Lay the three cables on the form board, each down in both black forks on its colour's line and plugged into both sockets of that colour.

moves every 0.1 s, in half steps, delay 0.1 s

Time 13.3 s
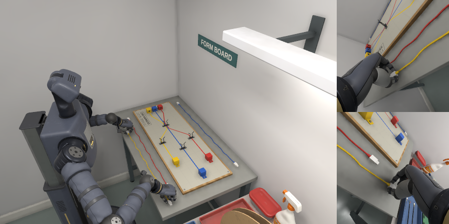C534 R491786458506599488589500546003t515534624i516560625m506544569r490540561l480539555e441717379 L417787605488596525411500455005t515467624i516440625m506456569r490460561l479461555e321745580

hold
R500490500m500500497r500501497l500500498 L500490500m500500497r500499498l500499498
R500472500500502500500 L500472500
R501444502m500500497l500501498 L502462499
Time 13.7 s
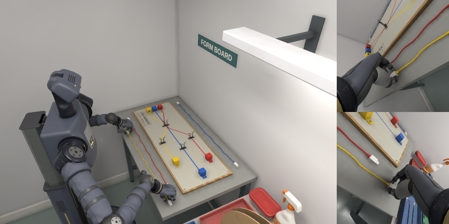C534 R491785459506599488589500546004t515534624i516560625m506544566r491540558l479539553e441716379 L417785605488596525411500455005t515467624i516440625m507456565r490460558l479460552e321745581

R499420503500502500500 L502466499500502500500m500499498r500499499l500499499
R497406508500504500500m500501498r499501499 L509466509500504500500
R497402515500506500500 L518458522498506501500
R496414522498508501500m500501499l500501500 L528442533498506501500r499499499
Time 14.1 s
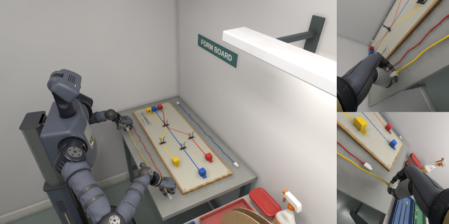C534 R491768460506599488590500544004t515534624i516560625m506545564r490541557l479540551e443710378 L419777606488596525410500457005t515467624i516440625m507455563r490459557l478459551e324744587

R496438527498508501500r500501499 L532426540500506500500
R494460528500506500500 L535416543500504500500
R494476523500506500500 L534412541500504500500
R492486529500506500500 L541430549500506500500
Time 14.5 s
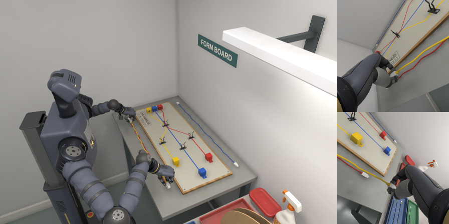C534 R490756465506599487592500539004t515534624i516560625m506545563r490542556l478541551e448708382 L426761614489596525408500460005t515467624i516440625m507455563r490458556l478459551e335741601

R492490540500508500500 L554464565500508500500e550468558
R490494550500510500500 L564490580500508500500
R488498556500510500500 L567500582500508500500t501490497i502510497r500499500
R488502556500510500500 L571502581502508499500t501488496i502512496
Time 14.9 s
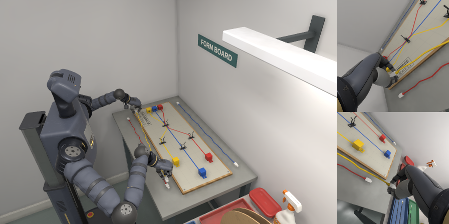C534 R488754474505599487594500533004t515534624i516560625m506545563r490542556l478541551e456711393 L437754629490596525406499465005t515467624i516440625m507455563r490458556l478459551e346734612

R485502555500510500500 L572500578502508499500t501486496i502513496
R485500555500510500500 L571500576501508497500t501485495i502515495
R487500558500510500500e533504568 L572502578501508497500t502483495i503517494
R486500561500510500500e537484571 L572504578502508499500t502483494i503518493
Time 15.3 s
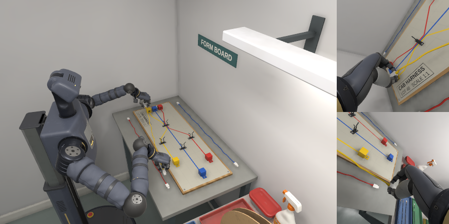C534 R485754484504599487596500527004t515534624i516560625m506545563r490542556l478541551e461714403 L451754643491596526405499470004t515467624i516440625m507455563r490457556l478459551e355728619

R485500562500510500500e537470576 L573502577502508499500
R484498565500510500500e536460578 L574502574501510497500
R485498566500510500500e531456583 L576502573501510497500
R485500566500510500500e525456584 L576504573500510500500
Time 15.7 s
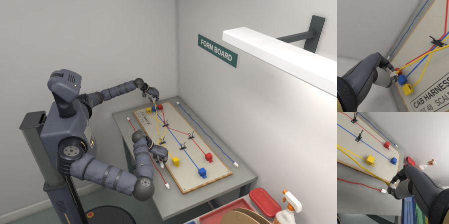C534 R482754500503599486598500519004t515534624i516560625m506545563r490542556l478541551e470707424 L468754662493596526403500477004t515466624i516440625m507455563r490457556l478459551e375723623

R484500569501510502500e518456587 L579504574502510499500
R485500566501510502500e512460584 L576504564502508499500
R487498558500508500500e506464573 L567502556502508499500
R489498544500506500500e502476555 L552500541
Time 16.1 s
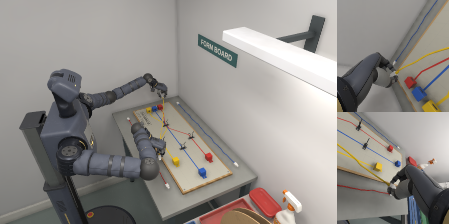C534 R479754514502599486599500511004t515534624i516560625m506545563r490542556l478541551e473698441 L484754677495596526402499482004t515466624i516440625m507455563r490457556l478459551e399719620

R492498529500504500500e499490537 L535500525504504498500
R496500513e498498519 L519502511
R498500505 L508502503503502501500t502485495i503515495r500499499l500499500
Lt501491497i501509497
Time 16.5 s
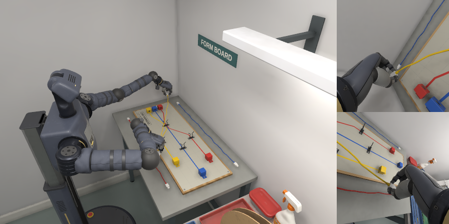C534 R477754520501599486600500509004t515534624i516560625m506545563r490542556l478541551e473697447 L490754682496596527401500485004t515466624i516440625m507455563r490457556l478459551e407715618

Lt501493498i501507498
hold
hold
R499516498 L501516497
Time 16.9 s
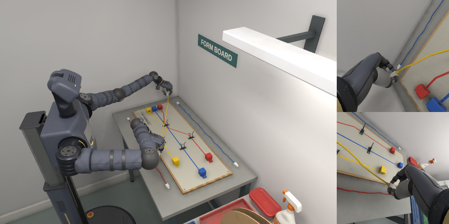C534 R477754520501599486600500509004t515534624i516560625m506545563r490542556l478541551e473697447 L490754682496596527401500485005t515467624i516440625m507455563r490457556l478458551e407715618

R500538500502500499500 L500536496499502498500
R501562502 L500562496
R504574503503496501500 L495576496498502501500
R516568505503492501500 L473568491498498501500
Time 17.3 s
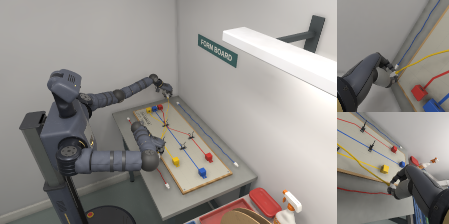C534 R477761520502599486600500509004t515534624i516560625m506545563r490542556l478541551e472700447 L490761681497596527401501486005t515467624i516440625m507455563r490457556l478458551e407717617

R531550504503486501500 L447548489500490500500
R543524505502482499500 L424524488502484499500
R548506507502480499500 L413508484499482498500t501491497i501509497
R551498507500480500500 L412500478498480501500t502489497i502511497
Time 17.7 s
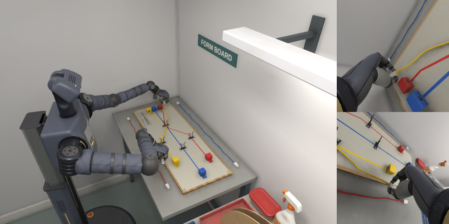C534 R485772521503599488598500520004t515534624i516560625m506545563r490542556l478541551e472703444 L478773679494596527402500478005t515467624i516440625m507455563r490457556l478458551e388727619

R554500508500480500500 L413500471498480501500t502487496i502512496
R554500513502480499500 L418500463500480500500t502486496i503514495
R549498520502480499500 L423500456500480500500t502484495i503516494
R531498538500482500500 L443500442498482501500t502482494i503518493e431504493
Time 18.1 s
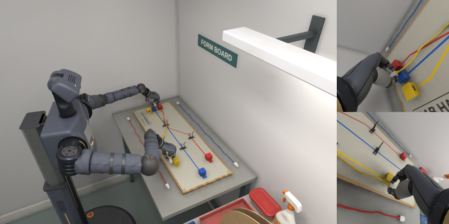C534 R496773524504599488594500534004t515534624i516560625m506545563r490542556l478541551e473701443 L460773672491596526407501464004t515467624i516440625m507455563r490457556l478458551e365726622

R513500556500486500500 L469500431498486501500
R495502564 L499504433
R483504558 L520506443
R483518536 L520518465
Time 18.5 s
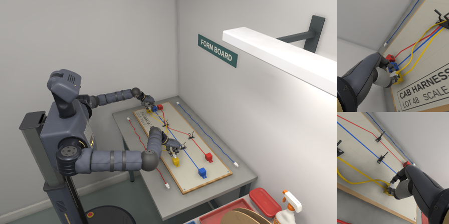C534 R498773535505599488591501542004t515534624i516560625m506545563r490542556l478541551e471702453 L455773659489596524410501457004t515467624i517440625m507455563r490457556l478458551e361730619

R491532514502498499500 L509530486t502488497i501512496
R500530496502490499500e497522490 L498530501498508501500t502490497i500510497
R502520490502484499500 L495520507500518500500t502493498i500507498
R502508490500488500500 L495510507t501492498
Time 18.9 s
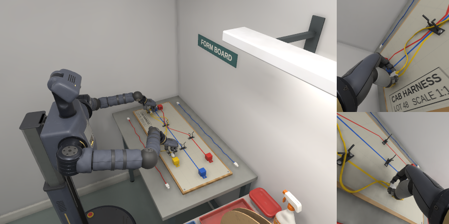C534 R497778538506599489589500546004t515534624i516560625m506545563r490542556l478541551e470706453 L457778656490596524408500461005t516467624i516440626m507455563r490457556l478458551e361731618

R500504496500494500500 L496504502
R500500500
hold
hold
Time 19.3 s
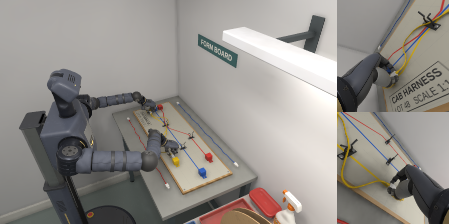C534 R497779537506599490587500550004t515534624i516560625m506545563r490542556l478541551e471706452 L456779657491596525407500464005t516467624i516440626m507455563r490457556l478458551e360731618

L498498501501508502500
R501498497500502500500 L497498504503514501500
R502498495t503519493i503483494r500501499l500501499 L496500506500510500500
R502500495 L496500506500504500500
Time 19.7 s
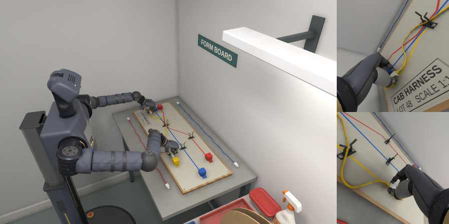C534 R497779537506599490587500549004t515534624i516560625m506545563r490542556l478541551e471706452 L456779657492596526405500470005t516467624i516440626m507455563r490457556l478458551e359730619

R504500494 L497500504
R503500492 L497500504
R501500493 L496498505
R501500493 L496498505
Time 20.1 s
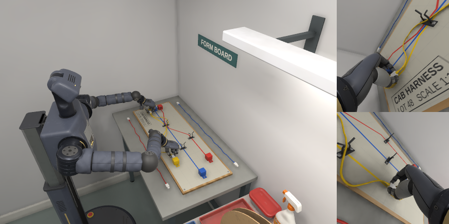C534 R497779536506599490587500549004t516534624i516560626m506545563r490543555l478542550e471706451 L455779658492596526404500471005t517467624i516440626m507455563r490457556l478458551e359729619

R503500492 L496500506t499490497i501510497
R504500491 L495500507t499489496i502512496
L496500506t499487496i502514495
Lt499485495i502516494
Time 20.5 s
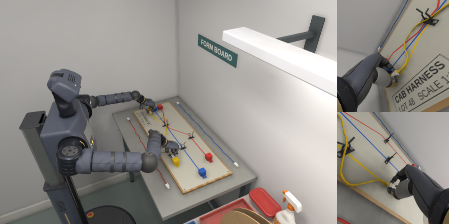C534 R497779535506599490587500550004t516534624i516560626m506545563r490543555l478542550e471705450 L455779659492596526404500471004t516467624i516440626m507455563r490457556l478458551e358728620

Lt499483494i502517493
Lt500482494i503518493
hold
hold
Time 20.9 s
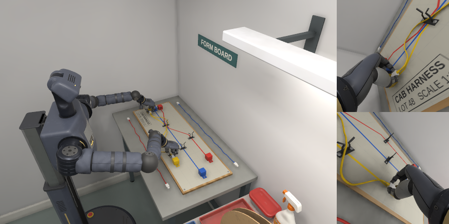C534 R497779535506599490587500550004t516534624i516560626m506545563r490543555l478542550e471705450 L455779659492596526404500471004t516467624i516441625m507455563r490457556l478458551e358728620

hold
hold
hold
hold
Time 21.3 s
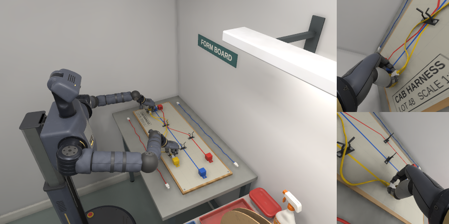C534 R497779535506599490587500550004t516534624i516560626m506545563r490543555l478542550e471705450 L455779659492596526404500471004t516467624i517441625m507455563r490457556l478458551e358728619

hold
R505504493490502494500t502525489i504474488r500500501l500500501 L499504503509498504500t502474489i504525489
R507506492485504492500t502529487i505471486 L498506505514496506500t502471487i504528486
R510504488495508498500t502529487i505470485 L496504509505494502500
R514502484509508504500l501500500 L494500514489494497500i505528486
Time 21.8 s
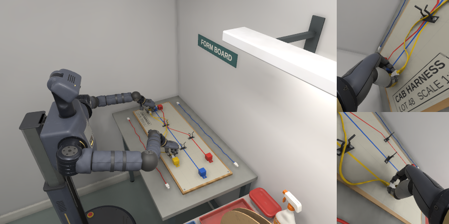C534 R497779535509598485587500549003t517535624i517560625m506545563r490543556l478542551e471705453 L455779660490594531405500469003t516466624i517441625m507455563r490457556l478458551e359729619

R514502479515498508500r500500499 L492500515481504494500
R510504477514486509500 L492500515486514494500
R510506479498484501500 L492500511500516500500
R509508482485490492500 L495502507514512506500
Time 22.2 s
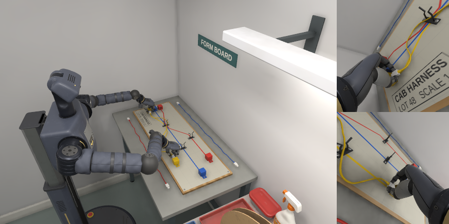C534 R498779534504600495586499552003t519535624i516560625m506545563r490543556l478542551e471706446 L454780661494598521404500473003t515466624i517441625m507455563r490457556l478458551e358727620

R508508489480500488500t496528488 L500504504522502507500
R508510489483508489500 L499504507519492506500
R511508483495514498500 L498500510504488500500
R514506479509512509500t494527488 L498500514489490497500
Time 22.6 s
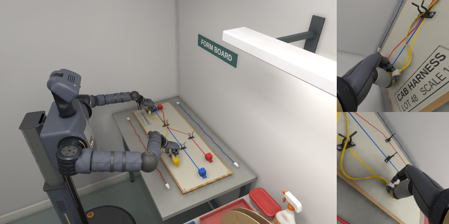C534 R498779533511598485584499554002t522536624i516560625m506545563r490543556l478542551e471704450 L453780661491594532403500474004t516467624i517441625m507455563r490457556l478458551e357728620

R513506477514502511500 L495500516482500496500
R510506477513492507500t498528488 L492498515485510497500
R511508481498492501500 L496500513500508500500t503470487i504526487
R510510484486498494500 L498502510513504504500
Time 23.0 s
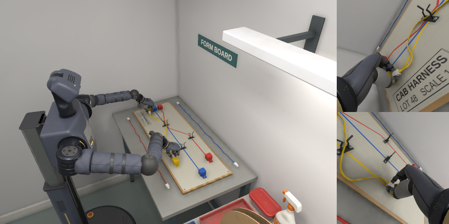C534 R499779532504600495584499555002t522536624i516561625m506545563r490543556l478542551e472705445 L453780662495598521403500476004t516467624i517442625m507455563r490457556l478458551e357726621

R508508489487502493500 L499502507513500504500
R508506489
hold
hold
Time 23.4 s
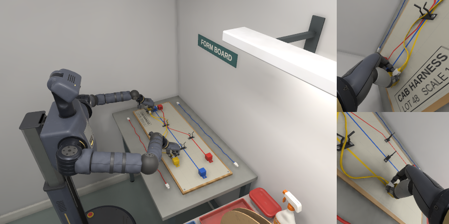C534 R499779532507599490583500555002t523536624i516560625m506545563r490543556l478542551e472704447 L453780662494596528403500477004t519467624i516441625m507455563r490457556l478458551e357726620

hold
R505504493497510499500t498515495i503484495 L498502505500500500500t498471487i505527487
R503502496497516499500t501500500i500499500 L499502503
R503502501500520500500t500499500i499501500 L500502500
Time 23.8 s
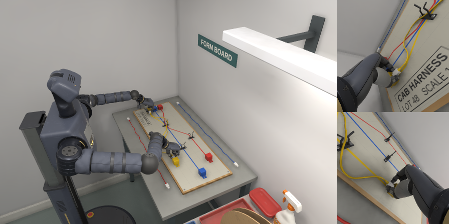C534 R499779532507599489584500554002t523536624i516561625m506545563r490543556l478542551e472704447 L453780662494596527403500477004t519467624i516441625m507455563r490457556l478458551e357726620

R500500504501518502500t500498500i499502500 L500502500500500500500
R498500505500512500500t500497499i500503499 L500500500
R500500504500504500500t498495500i500505500m500500502r500499502l500499501
Rt495494500i500504500m500498506r500497503l500500503 L501500502
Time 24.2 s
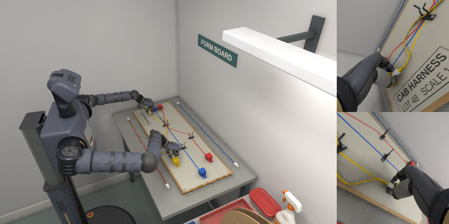C534 R499779533506599489590500543008t523531624i516564625m506545563r490543556l478542551e471705451 L453780662494596527403500477004t517467624i517441625m507455563r490457556l478458551e357726620

Rt494496500m500499504r500498506l500499504
Rt495498500m500499507r500499504l501498506 Lt500477491i503521491
Rr500500503 Lt500492498i501507498
Rm500500505r500501504l500499502 Lt500501500i500499500
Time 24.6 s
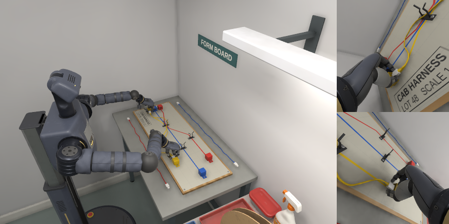C534 R499779533505599489590500543014t516527624i515567626m506543570r490540561l479540556e471705451 L453780662494596527403500477004t517467624i517441625m507455563r490457556l478458551e357726620

Rl500500502 Lt500502500i500498500
Rt499500500m500500502r500500502 Lt500503500i500497500
Rr500500502 Lt499503500i500496500
Rr500499501 Lt498510500i499490500m500501505r500502503l501502503
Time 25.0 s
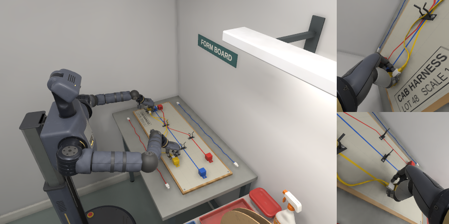C534 R499779533505599489590500543014t516526624i515567626m507543573r490541565l479540559e471705451 L454780662494596527403500477009t517470624i517438625m507455563r490457556l478458551e357726620

Rl500499501 Lt498508500m500501506r500501503l501503504
Lm500500506r500502506l500501504
Lm500500506r500501503l500501502
R498498501 L501500497m500500505r500503504l500500502
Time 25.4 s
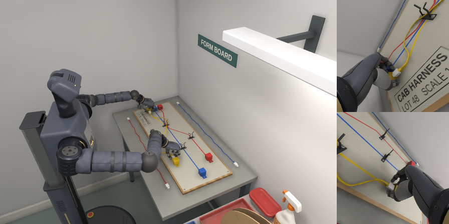C534 R499779533505599489590500543014t515526624i515567626m507543574r490540566l478539560e471705451 L454780662494596527403500477021t516478624i516429625m507456569r490459560l478460555e357726620

R498492501500502500500 L503504489500498500500r500502503
R498482501500504500500 L508506480m500500502r500501503l501500502
R500472500 L510508477500498500500
R500466500 L511506478500498500500r500499502l500500502
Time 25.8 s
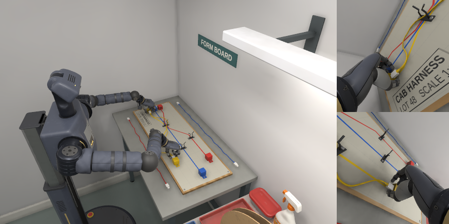C534 R499777533505599488591500542014t515526624i515567626m507543574r490540566l478539560e471704451 L455781659494596527403500476021t515479624i516428625m507456574r490461564l478460557e358728619

R500468500 L510506479l500500502
R500472500 L507506483498498501500
R500482500 L505504488
Ll501501501
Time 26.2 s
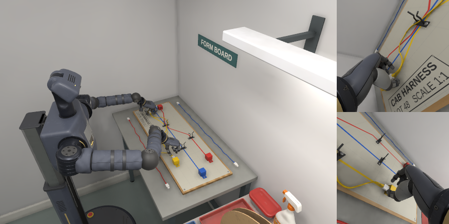C534 R499771533505599489591500542014t515526624i515567626m507543574r490540566l478539560e472701450 L456782656493596527403500475021t515479624i516428625m507456574r490460566l478460559e359730619

hold
hold
Lt499495500i499504500
hold
Lt500495500
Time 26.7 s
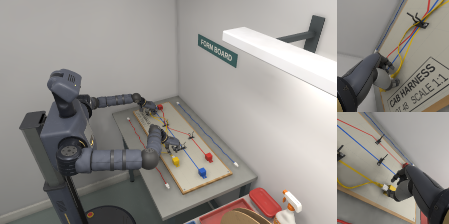C534 R499770533505599488591500542014t515526624i515567626m507543574r490540566l478539560e472700450 L457782655493596526403500475017t515475624i515431625m507456574r490460566l479461560e359730618

Lt500496500i500504500
Lt500496500i500504500
Lt500496500i500505500
Lt500496500i500505500
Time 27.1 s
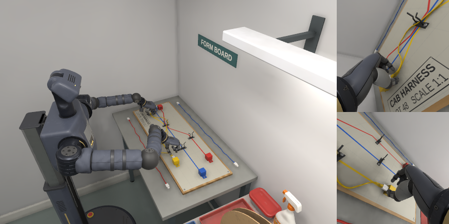C534 R499770533505599488591500542014t515526624i515567626m507543574r490540566l478539560e472700450 L457782655493596526403500475010t515471624i515435625m507456574r490460566l479461560e359730618

Lt500496500i500505500
Lt500496500i501505500
Lt500496500i501505500
Lt500496500i501505500
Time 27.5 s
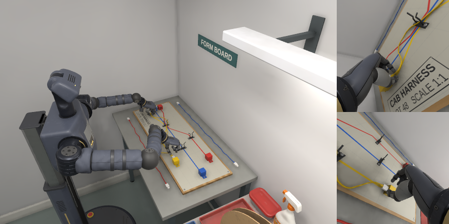C534 R499770533505599488591500542014t515526624i515567626m507543574r490540566l478539560e472700450 L457782655493596526403500475002t515466624i516441625m507456574r490460566l479461560e359730618

Lt500496500i500505500
Lt500496500i500505500
Lt500496500i501505500
Lt500496500i501505499
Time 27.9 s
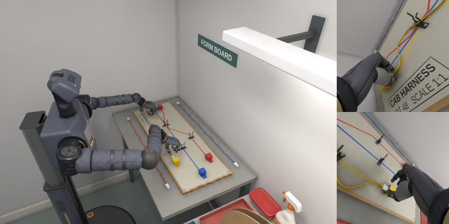C534 R499770533505599488591500542014t515526624i515567626m507543574r490540566l478539560e472700450 L457782655493596526403500475000t515462625i516446626m507456574r490460566l479461560e359730618

Lt499500500i501506499
Lt500494498i501506498
Lt501489496i502511496m500500498r500500498l500499498
Lt501483494i502516494m500500497r500500497l500500497
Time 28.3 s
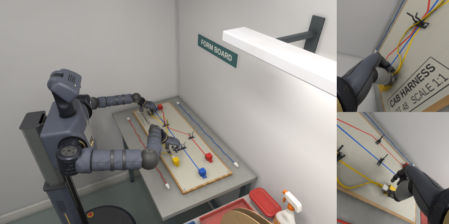C534 R499770533505599488591500542014t515526624i515567626m507543574r490540566l478539560e472700450 L457782655493596526403500475000t515462625i517449626m507456574r490460566l479461559e359730618

Lt501482493i502517493m500500497l501500497
L499500503m500500497r500500497l501500497
L499500507500498500500i503516493m500500497r500500497
L498502510t500482493i499516493m500500497l500500498
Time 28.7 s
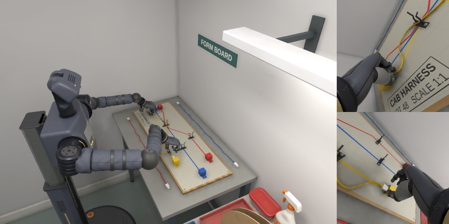C534 R499770533505599488591500542014t515526624i515567626m507543574r490540566l478539560e472700450 L456782656493596526403500475000t517461624i522451625m507456570r490460562l479461556e359730618

L497502515502502499500t500482493m500500497r500500497l500500498
L492500524502502499500m500500497l500500498
L489500531500498500500m500500497r500499497l500499498
L484502535501494502500t501481493i503517492m500500497l500499498
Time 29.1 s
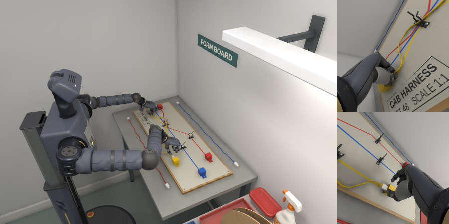C534 R499770533505599489591500541014t515526624i515567626m507543574r490540566l478539560e472700450 L457783656494597525403500475000t517461624i517450625m507456566r490460559l479460553e359730619

R496500506 L482504539
L484504531i503517493m500499498r499499499l500499499
hold
hold
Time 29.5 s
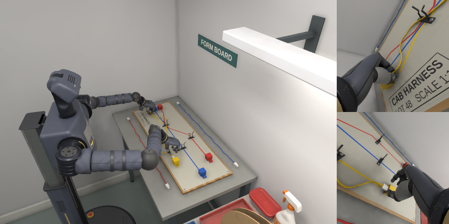C534 R499770533505599489591500541014t515526624i515567626m507543574r490540566l478539560e472700450 L455783659493596525404500473000t522458624i517449626m507455563r490459557l478459552e359729619

Lt495484494r500499499l500499499
hold
L493504517503498501500t495487495i503515494m500500501r500499500l500499500
L497504508503494501500t494498498i500503498m500501505r500501502l501502502
